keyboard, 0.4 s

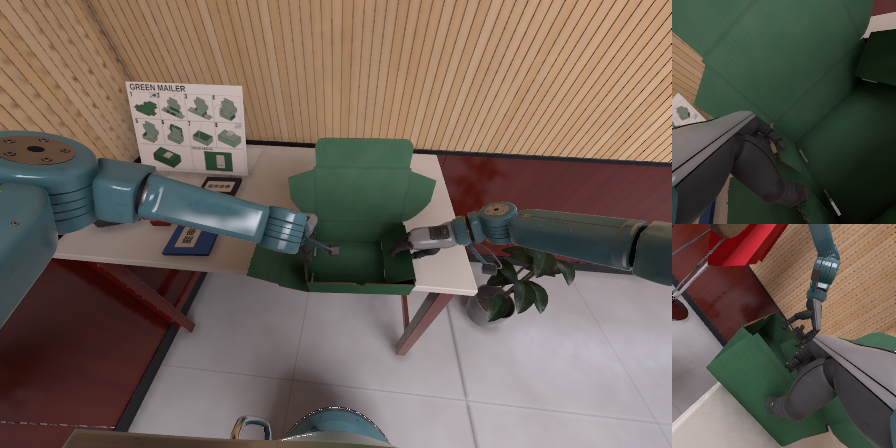R 170 521 353, -36 92 18, -93 -36 -2, 22, tips 15 22 124, 15 73 125, 6 45 66. L -64 501 363, 1 100 1, -6 1 -100, 42, tips 15 -6 125, 15 -82 125, 7 -44 74. Base. Head 3 49. Camera 1357, 0 75 66, 100 0 0

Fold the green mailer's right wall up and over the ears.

R> a1 r11 w2 x15 L> f1 x4 thumb -1 -8 1
